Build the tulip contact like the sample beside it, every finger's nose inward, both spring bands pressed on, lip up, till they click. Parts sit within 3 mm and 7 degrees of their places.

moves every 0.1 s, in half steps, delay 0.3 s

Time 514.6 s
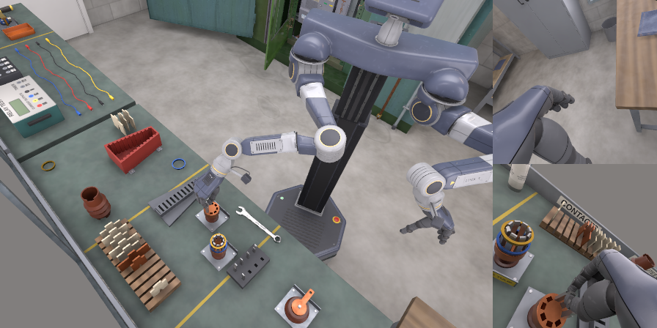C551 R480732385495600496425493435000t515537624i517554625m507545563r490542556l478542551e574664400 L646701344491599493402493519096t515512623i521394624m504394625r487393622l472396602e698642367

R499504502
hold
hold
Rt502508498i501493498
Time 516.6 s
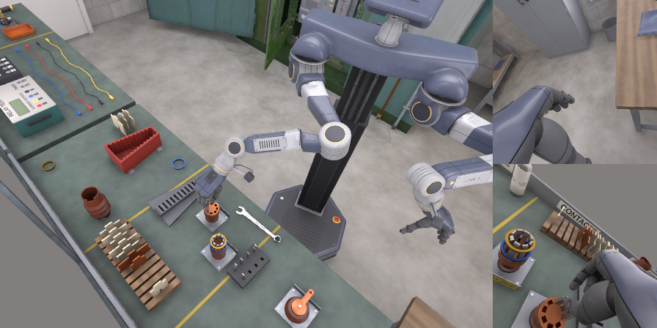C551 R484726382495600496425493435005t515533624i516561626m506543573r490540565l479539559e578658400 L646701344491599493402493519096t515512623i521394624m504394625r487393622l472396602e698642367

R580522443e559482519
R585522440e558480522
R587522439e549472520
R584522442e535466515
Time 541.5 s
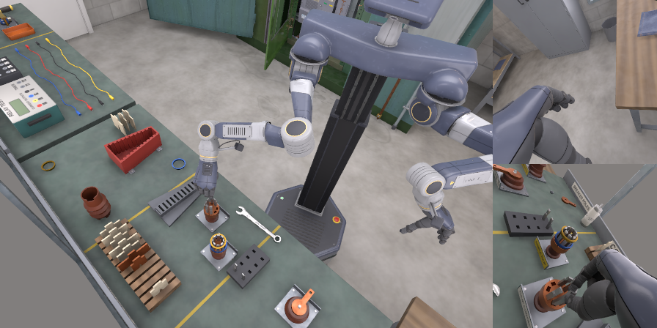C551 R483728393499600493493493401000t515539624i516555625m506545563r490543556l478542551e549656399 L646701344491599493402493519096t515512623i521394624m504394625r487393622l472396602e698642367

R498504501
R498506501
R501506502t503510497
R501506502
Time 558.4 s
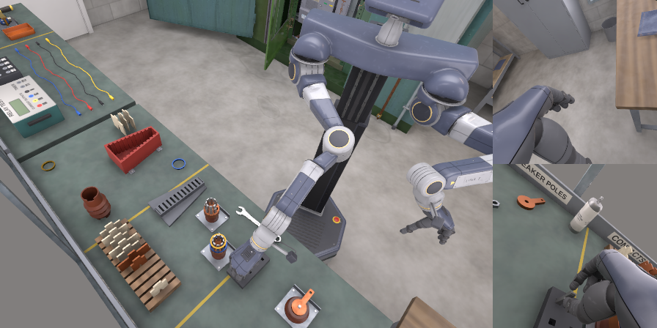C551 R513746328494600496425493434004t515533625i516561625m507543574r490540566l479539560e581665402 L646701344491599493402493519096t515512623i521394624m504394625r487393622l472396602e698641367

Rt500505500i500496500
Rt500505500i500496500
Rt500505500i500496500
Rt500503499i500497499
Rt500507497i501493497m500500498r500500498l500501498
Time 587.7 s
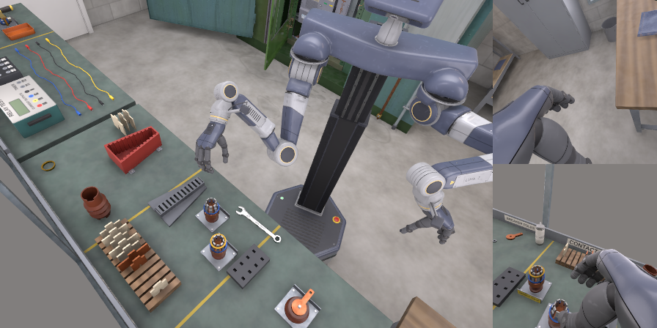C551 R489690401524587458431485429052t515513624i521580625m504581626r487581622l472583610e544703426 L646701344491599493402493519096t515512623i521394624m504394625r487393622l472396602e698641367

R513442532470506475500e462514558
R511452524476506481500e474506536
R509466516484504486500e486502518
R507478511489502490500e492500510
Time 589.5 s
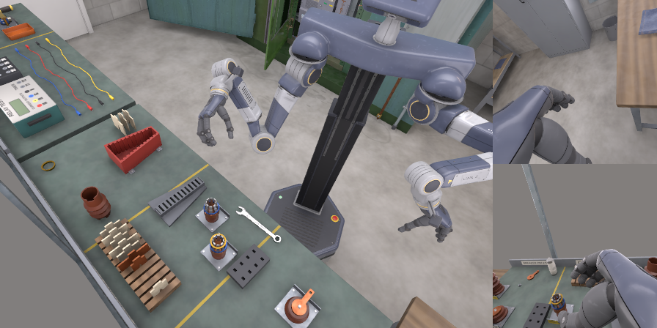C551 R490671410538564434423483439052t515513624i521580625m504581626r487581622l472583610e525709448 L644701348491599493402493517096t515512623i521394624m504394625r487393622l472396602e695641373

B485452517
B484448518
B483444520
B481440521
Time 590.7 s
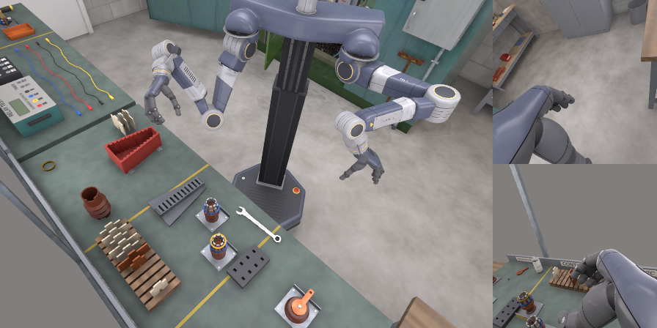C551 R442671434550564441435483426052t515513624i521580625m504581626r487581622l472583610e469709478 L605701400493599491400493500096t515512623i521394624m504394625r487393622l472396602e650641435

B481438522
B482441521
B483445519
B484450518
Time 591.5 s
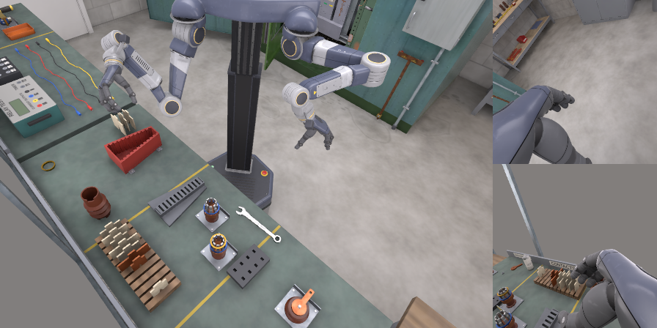C551 R407672446557564448444483419052t515513624i521580625m504581626r487581622l472583610e432709492 L573700432494599490401493488096t515512623i521394624m504394625r487393622l472396602e616641469

B493480507
B496486505
B498493503
hold
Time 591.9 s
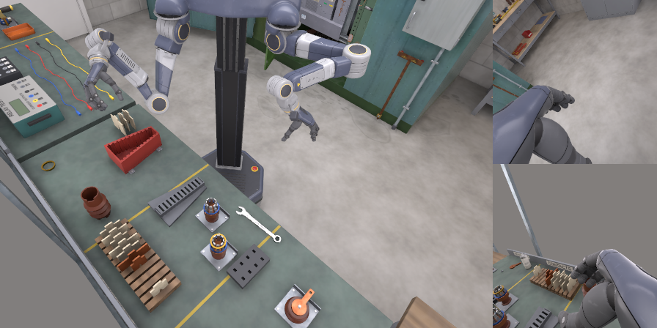C551 R395672448559564450448483416052t515513624i521580625m504581626r487581622l472583610e417709496 L561700442495599490402493484096t515512623i521394624m504394625r487393622l472396602e602641481

hold
hold
hold
hold
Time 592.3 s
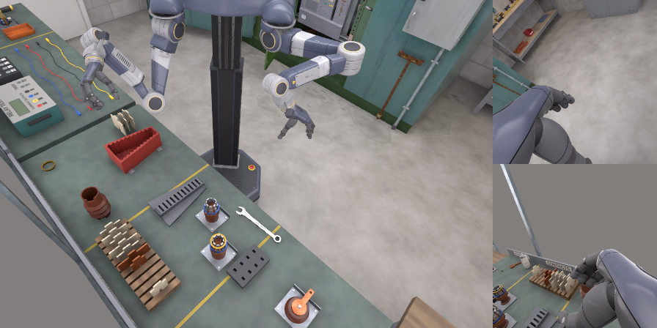C551 R393672449559564451448483416052t515513624i521580625m504581626r487581622l472583610e416709496 L560701443495599490402493483096t515512623i521394624m504394625r487393622l472396602e601641482

hold
hold
hold
hold
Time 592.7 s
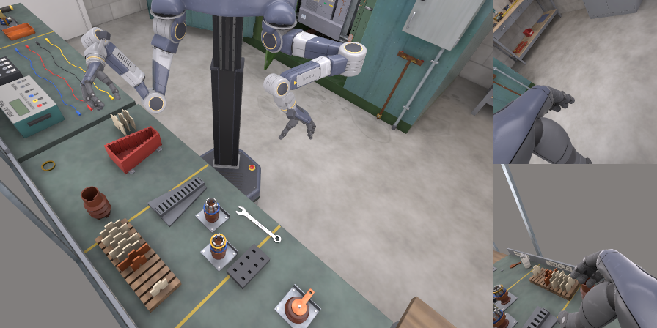C551 R394671449559564451448483416052t515513624i521580625m504581626r487581622l472583610e416709496 L560701443494599490402493483096t515512623i521394624m504394625r487393622l472396602e601641482

Rt500499500i500502500m500499499
Rt500494501i499509501m501486493r500493498l500498500
Rt500485501i496518501m501470478r501473486l503481497
Rt500479499i495521498m502467460r502463466l506461481
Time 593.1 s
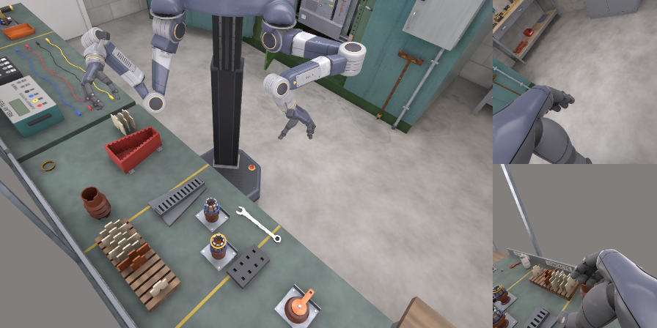C551 R394671449559564451448483416052t515513624i521580625m504581626r487581622l472583610e416709496 L560701443495599490402493483096t515512623i521394624m504394625r487393622l472396602e601641482

Rt500482498i495515497m502479462r502470453l506460459
Ri498507498r502486464l504479455
Rm500498492l501496472
Rm500500494l500501490
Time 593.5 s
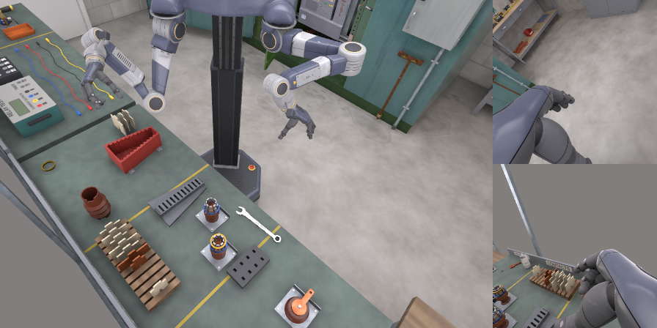C551 R393671449559564451448483416063t515495625i517601626m505546593r489547597l476550598e416709496 L560701443495599490402493483096t515512623i521394624m504394625r487393622l472396602e601641482

Rr500501495l500500497
Rr500500498
R499500502t500506501i499494501r500501497
R490508503500504500500t500515501i499483502e499508513
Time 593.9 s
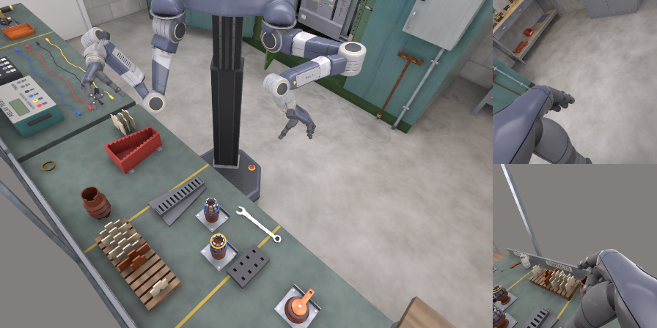C551 R393671449559564451448483416071t515488623i515606624m506543576r490539570l479539561e416709496 L560701443495599490402493483096t515512623i521394624m504394625r487393622l472396602e601641482

R478518504502510499500t500515501i500484501e498516530
R461534502502516499500t500502501i500497501e498524548
R445548502502524499500t500506500i500494500m500500499r500500499l500501499e510526551
R432560502503530497500t500500499i500499500m501500500r499500500l500501500e522524544
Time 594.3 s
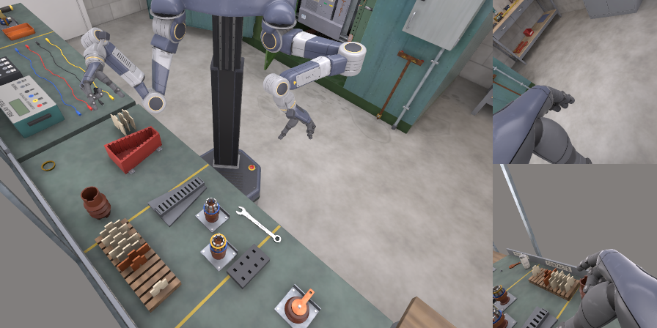C551 R392673449558564450447483417055t515499624i515594625m506544574r490540566l479539560e415711499 L560701443494599490402493483096t515512623i521394624m504394625r487393622l472396602e601641482

R424566502503532497500t500507500i500493500m500500499r500500499l500500499
R421568500504534499500t500511500i501490500m500500497r500500497l501500497
R421570500504534499500t500515500i501485500
R421570500501536498500t500498499i500504499m500500501r500500502l500500502
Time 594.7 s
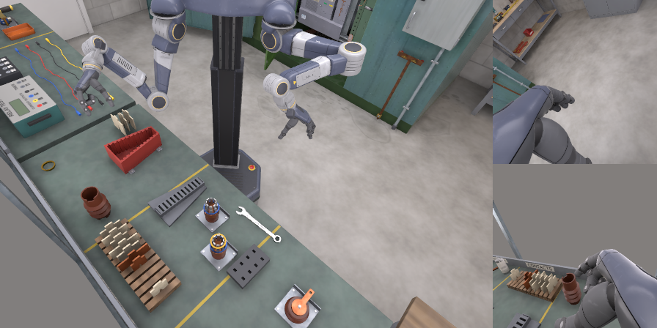C551 R379684448549565441432486428047t515504625i515588626m506544574r490540566l478539559e419716508 L560700443495599490402493483096t515512623i521394624m504394625r487393622l472396602e601641482

R421568500501536498500r500500502l500500502
R421568500503536497500t500491500r500500502
R421570500503536497500m500500501r500500501l500500501
R421570498501536498500
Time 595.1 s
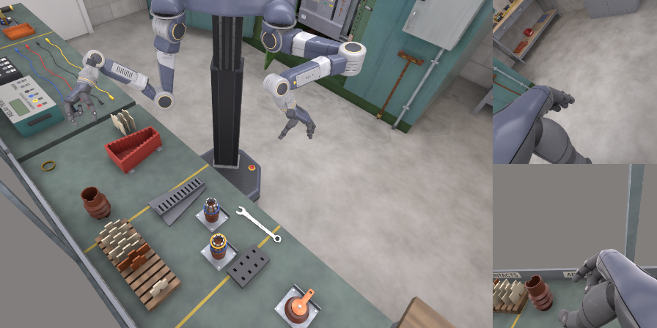C551 R363697447536565433417489445031t515514625i516578626m506544572r490540564l479539557e423718513 L560701443495599490402493483096t515512623i521394624m504394625r487393622l472396602e601641482

R423568498501536496500
R423568498501536496500
R421568498501534498500
R421568498501534498500
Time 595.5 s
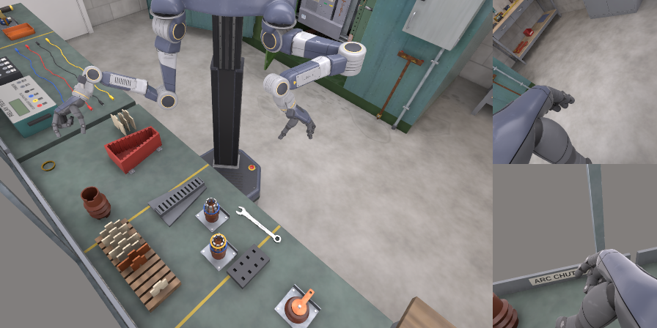C551 R345713447519566427406492468045t515505625i515588625m506544574r490540566l478539559e425719514 L560701443495599490402493483096t515512623i521394624m504394625r487393622l472396602e601641482

R422566496503534495500
R431560496503532495500
R437552498501528498500
R446544498501524498500
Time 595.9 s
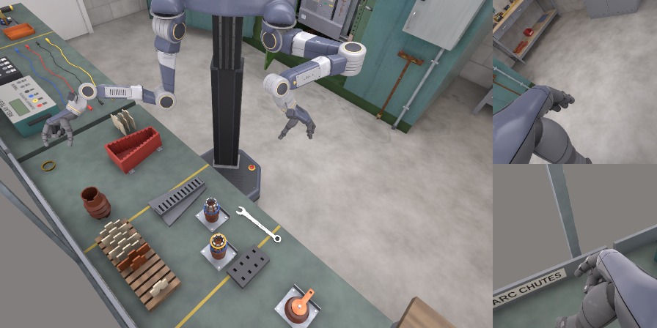C551 R325730446501567425400496495045t515505625i515588625m506544574r490540566l478539560e422717510 L560701443495599490402493483096t515512623i521394624m504394625r487393622l472396602e601641482

R456534497501520498500
R468524498500514500500
R480516501500510500500
R490508501
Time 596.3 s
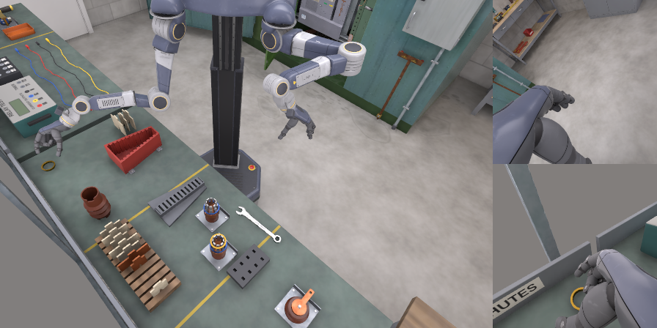C551 R313741445490568427401498512045t515505625i515588625m506544574r490540566l478539560e418715505 L560701443495599490402493483096t515512623i521394624m504394625r487393622l472396602e601641482

hold
R501498502
hold
hold
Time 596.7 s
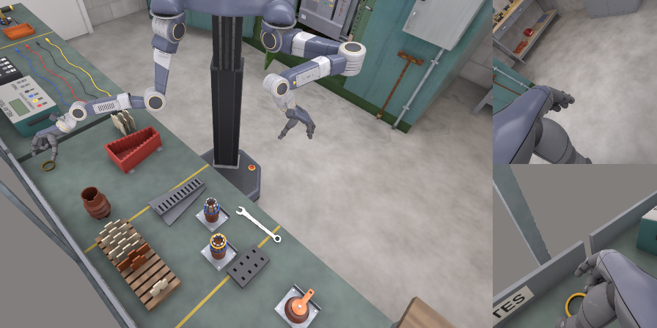C551 R308745445485568428402499520045t515505625i515588625m506544574r490540566l478539560e416712502 L560701443495599490402493483096t515512623i521394624m504394625r487393622l472396602e601641482

hold
hold
R502498501
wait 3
R499512502
R495526503
R492538502
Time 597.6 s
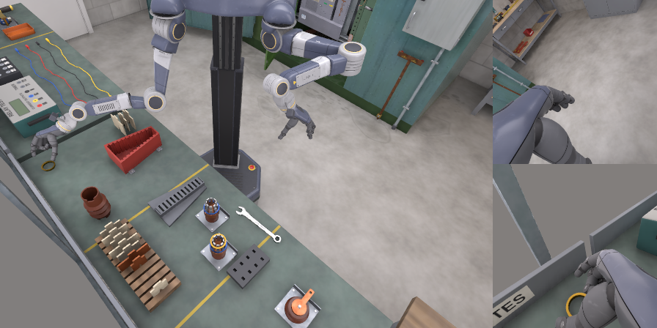C551 R308745445485568428402499520045t515505625i515588625m506544574r490540566l478539560e416712502 L560701443495599490402493483096t515512623i521394624m504394625r487393622l472396602e601641482

R490546503
R493546504
R497538503
R501526502
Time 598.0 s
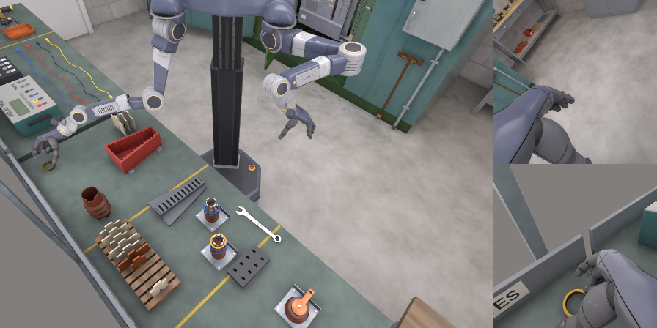C551 R306753445485568428402499520045t515505625i515588625m506544574r490540566l478539560e414712503 L560701443495599490402493483096t515512623i521394624m504394625r487393622l472396602e601641482

R501518502
R501510502
hold
hold
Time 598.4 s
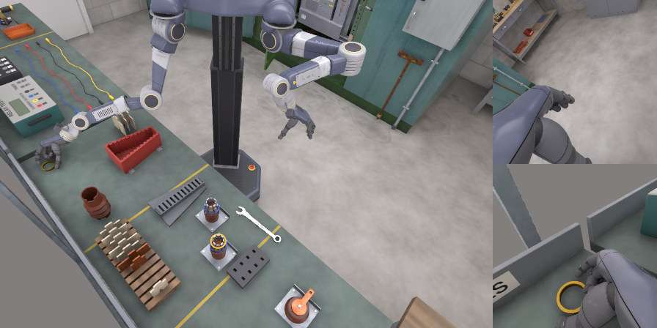C551 R306760445485568428402499520045t516505625i515588625m506544574r490540566l478539560e412712504 L560701443495599490402493483096t515512623i521394624m504394625r487393622l472396602e601641482

Rt498503500i500494501
Rt498504500
Ri500494500
hold
Rt499503500i500496500
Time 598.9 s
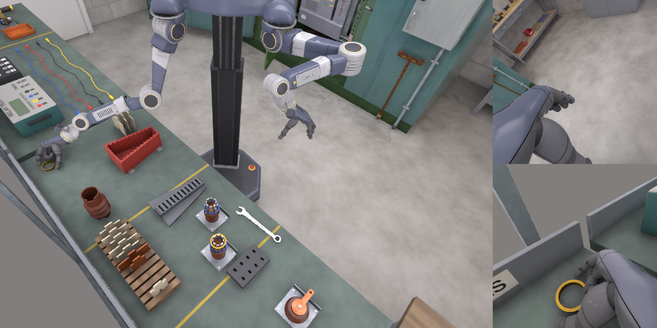C551 R306760445485568428402499520044t517505625i515585626m506544574r490540566l478539560e411712504 L560701443495599490402493483096t515512623i521394624m504394625r487393622l472396602e601641482

Ri500495500
Rt499499500
Ri500495500
R502502501t498498500i500495500
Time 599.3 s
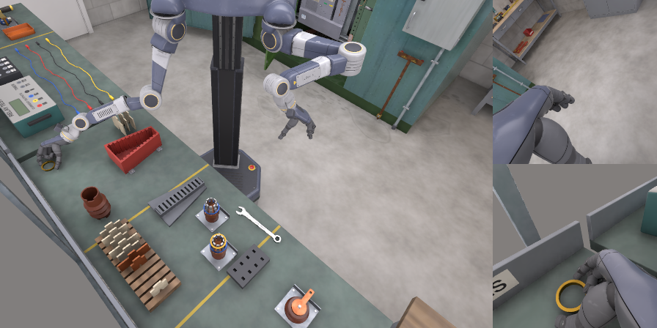C551 R306760445485568428402499520039t517507625i515580626m506544574r490540566l478539560e411712504 L560701443495599490402493483096t515512623i521394624m504394625r487393622l472396602e601641482

Ri500495500
Ri500495500
Ri499495500
Rt498500500i499499500
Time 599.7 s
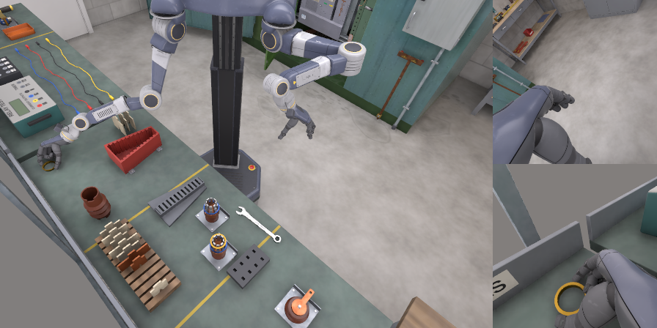C551 R306760445484568428402499520037t517507625i515574626m506544574r490540566l478539560e411712504 L560701443495599490402493483096t515512623i521394624m504394625r487393622l472396602e601641482

R502502501t498505500i500495499m500500499r500500499l501500499
Rt499510500i501491498m500500497r500500497l501500497
Rt499512499i501488497
R501500502t499512499m500500497r500500497l501500497
R501486502t499513499i501489498m500500497r500500497l501500497
R502468501m500500497r500500497
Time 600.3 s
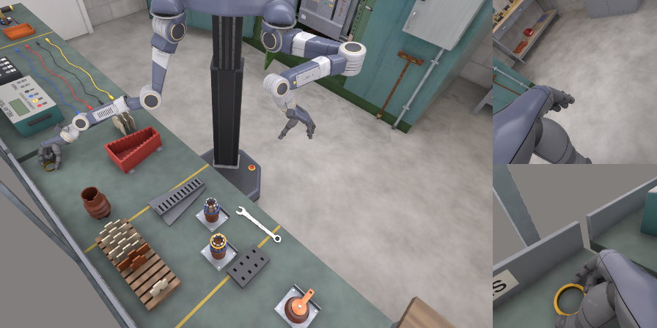C551 R306760445485568428402499520035t517507625i515571625m506544572r490540564l479539558e411712504 L560701443495599490402493483096t515512623i521394624m504394625r487393622l472396602e601641482

R510454497500498500500m500500497r500500497l500500498
R521454494500496500500m500500497r500500497l500500498
R535462491500492500500
R550474487500488500500m500500497r500501498l500501498
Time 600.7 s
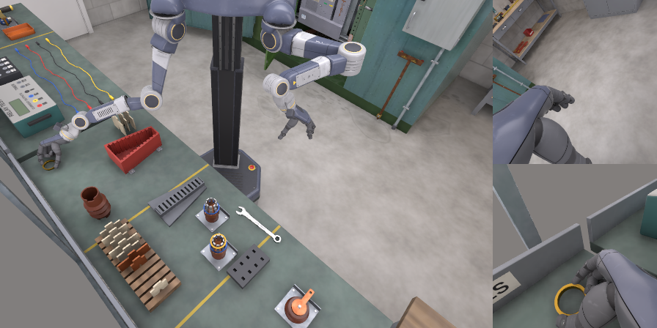C551 R306756445485568428402499520034t515508624i515571625m506544569r490540561l479539555e414712503 L560701443495599490402493483096t515512623i521394624m504394625r487393622l472396602e601641482

R569482479500484500500
R584486473500480500500
R594486471498478501500t502512500m500501498r499501499l500501499
R599484469498476501500
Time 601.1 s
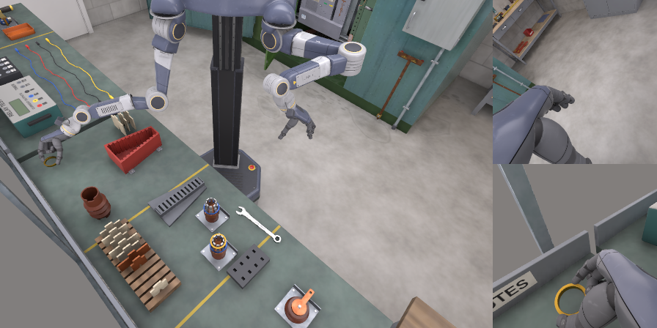C551 R315749442490569428401499513034t515509624i515571625m506544565r491540558l479540552e421715506 L560701443495599490402493483096t515512623i521394624m504394625r487393622l472396602e601641482

R601484467500476500500
R601484467500476500500r500501499l500501500
R599486469499476498500
R599486469499476498500
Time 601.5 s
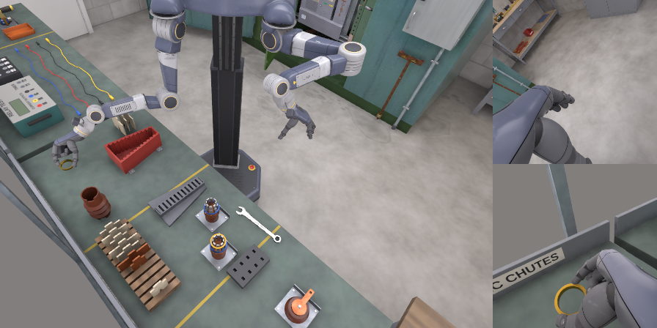C551 R337746435502568427400498496034t516509625i515571625m506545563r490541557l478541551e430720515 L560701443495599490402493483096t515512623i521394624m504394625r487393622l472396602e601641482

R599484467498476501500
R599484467500474500500
R601484467499474498500
R601486469499476498500
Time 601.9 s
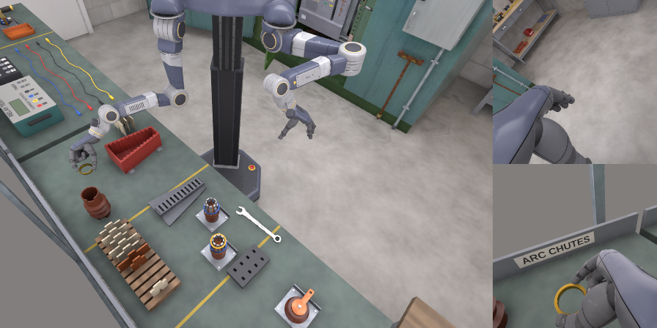C551 R359743428514569429402499479034t516509625i515571625m506545563r490542556l478542551e435722524 L560701443495599490402493483096t515512623i521394624m504394625r487393622l472396602e601641482

R599486469500476500500
R599484467500476500500
R599484467500476500500
R599484467498476501500
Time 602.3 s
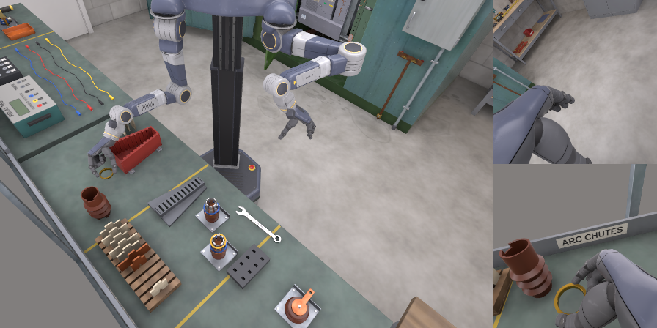C551 R379740422526568432407499464034t516509625i515571625m506545563r490542556l478542551e437722528 L560701443495599490402493483096t515512623i521394624m504394625r487393622l472396602e601641482

R599484467498476499500
R599484467499476498500
R599484467500476500500
R601486467500478500500
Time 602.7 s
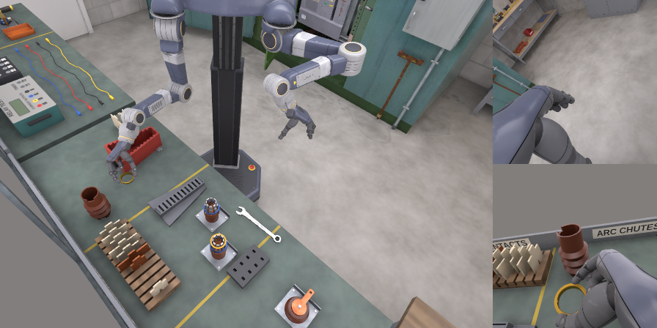C551 R404737414539568438416498446034t516509625i515571625m506545563r490542556l478542551e437722530 L560701443495599490402493483096t515512623i521394624m504394625r487393622l472396602e601641482

R601486467500478500500
R599484467500476500500
R599484469500476500500
R599484467499476498500
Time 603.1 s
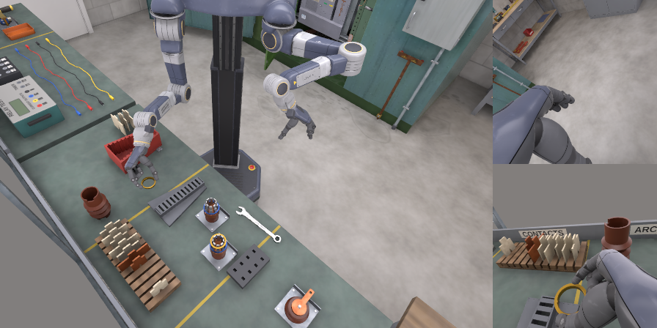C551 R427734406549568446427499432034t516509625i515571625m506545563r490542556l478542551e437722525 L560701443495599490402493483096t515512623i521394624m504394625r487393622l472396602e601641482

R599484467499476498500t500512499r500501499
R599484467500476500500
R597484468500478500500
R595484468500478500500
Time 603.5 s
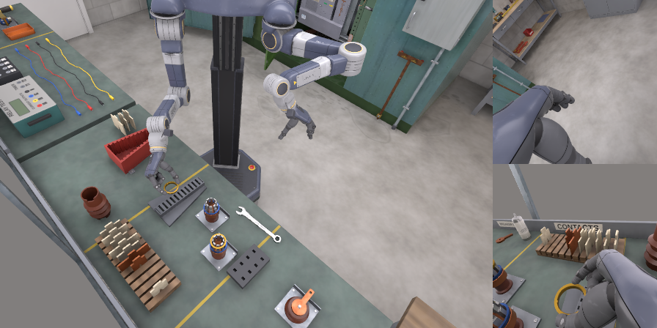C551 R446731400557568454438499421034t516509625i515571625m506545563r490542556l478542551e438721520 L560701443494599490402493483096t515512623i521394624m504394625r487393622l472396602e601641482

R586486473500480500500
R572488476498484501500
R555490483498486499500
R539494490499490498500
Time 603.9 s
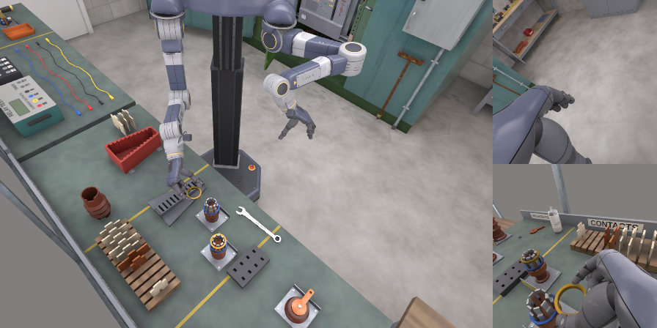C551 R471728392565569467455499411034t516509625i515571625m506545563r490543556l478542551e441717507 L560701443494599490402493483096t515512623i521394624m504394625r487393622l472396602e601641482

R521502494
R510508499500498500500
hold
hold
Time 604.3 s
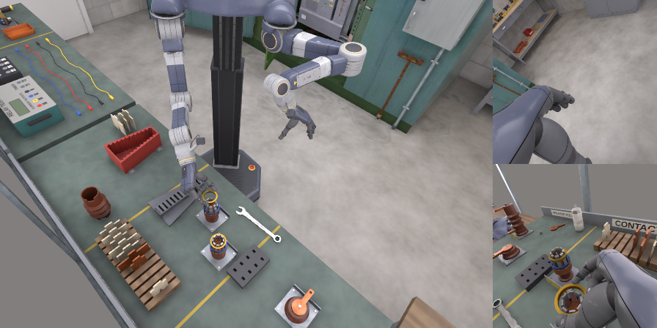C551 R482726389568568472463499407034t516509625i515571625m506545563r490543556l478542551e443715502 L560701443494599490402493483096t515512623i521394624m504394625r487393622l472396602e601641482

hold
hold
hold
R494500502
hold
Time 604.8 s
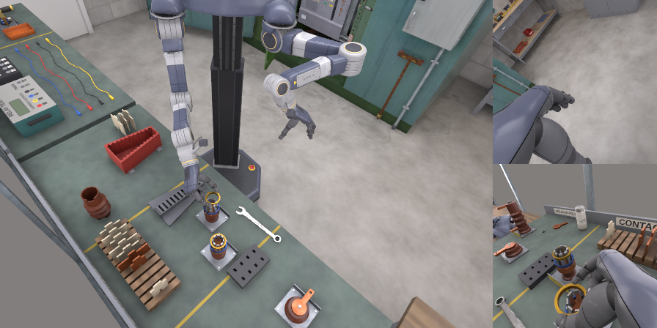C551 R483728388568568473463499407034t516509625i515571625m506545563r490543556l478542551e443715502 L560701443494599490402493483096t515512623i521394624m504394625r487393622l472396602e601641482

hold
hold
R498498501498500499500
R496500499497500497500
R491502498497500497500
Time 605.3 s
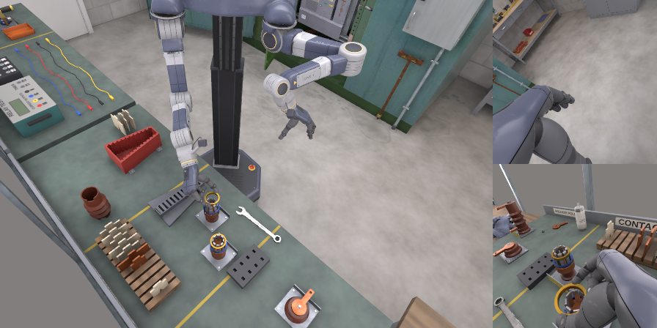C551 R483728388568568473463499407034t516509625i515571625m506545563r490543556l478542551e443715502 L560701443494599490402493483096t515512623i521394624m504394625r487393622l472396602e601641482

R491502498497500497500
R493504498497500497500
R496508499
R499510502
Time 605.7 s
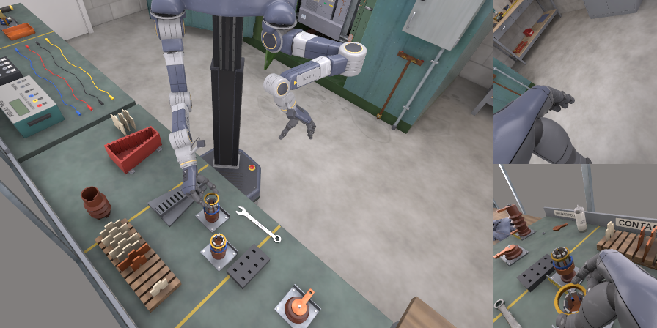C551 R482728387569566471463498407034t516509625i515571625m506545563r490543556l478542551e443715502 L560701443494599490402493483096t515512623i521394624m504394625r487393622l472396602e601641482

R499508502
R499508502
R499508502
R499510502
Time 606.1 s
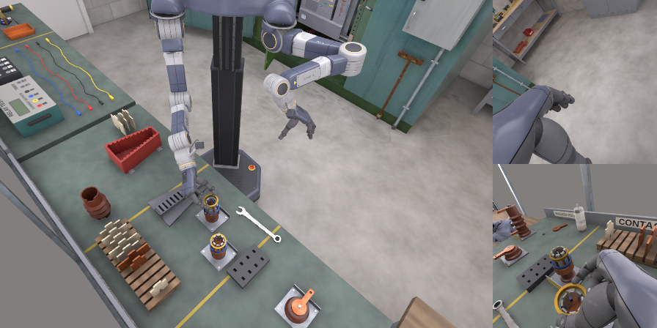C551 R481730387570565471463498407034t516509625i515571625m506545563r490543556l478542551e442715503 L560701443494599490402493483096t515512623i521394624m504394625r487393622l472396602e601641482

R499510502
R499508502
R499508502
R499506502
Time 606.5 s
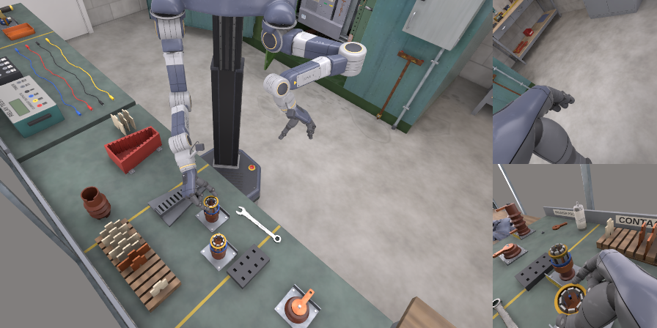C551 R482733387570566471463498407034t516509625i515571625m506545563r490543556l478542551e442716503 L560701443494599490402493483096t515512623i521394624m504394625r487393622l472396602e601641482

hold
hold
hold
Rt500505500i501494499
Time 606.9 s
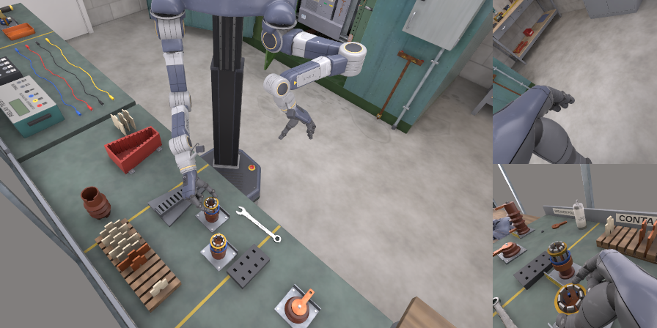C551 R482734387570565471463498407034t516509625i515572625m506545563r490543556l478542551e442716503 L560701443494599490402493483096t515512623i521394624m504394625r487393622l472396602e601641482

Rt500499500i500499500
Rt500498500i500501500
Rt500497500i500503500
Rt500497500i500504500
Rt500496500i500510500m500499503r500499502l500499501
Rt499499500i500510500m500499506r500497503l500500503
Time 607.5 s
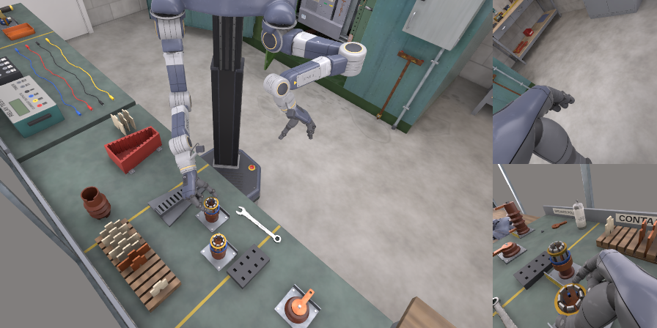C551 R482734387570566471463498407038t516507625i515574626m506545563r490543556l478542551e442716503 L560701443494599490402493483096t515512623i521394624m504394625r487393622l472396602e601641482

Rt499503500i500507500r500498506l500499504
R499496504t499505500m500500506r500499504l501497504
R500490506498500501500m500500506l501498505
R500486508r500500502
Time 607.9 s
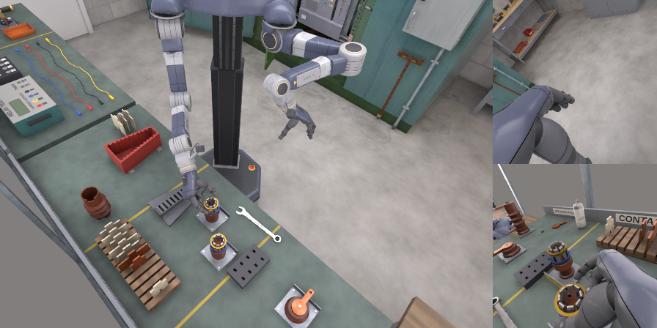C551 R482734387570566471463498407044t515505625i515584626m506544568r490540559l478541554e442716503 L560701443494599490402493483096t515512623i521394624m504394625r487393622l472396602e601641482

R500484508r500500502
R500490508m500500501r500500502l500500502
Rr500500502
R499498502r500500502
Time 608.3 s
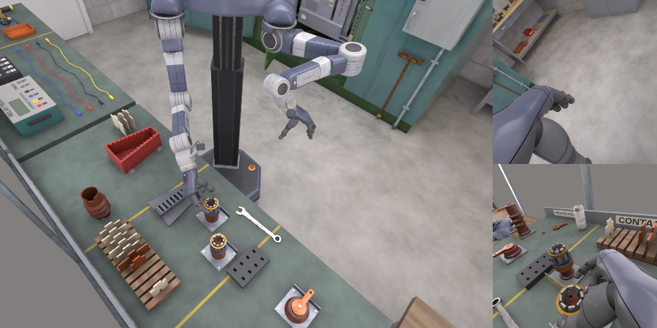C551 R482732388569565470463497407041t515509625i515585626m506543573r490540563l479539558e442716504 L560701443494599490402493483096t515512623i521394624m504394625r487393622l472396602e601641482

Rr500500502
hold
Rt500507500i500493500
Rt500511500i500490500
Rt500511500i500490500
Rt500503499i500497499l501500499
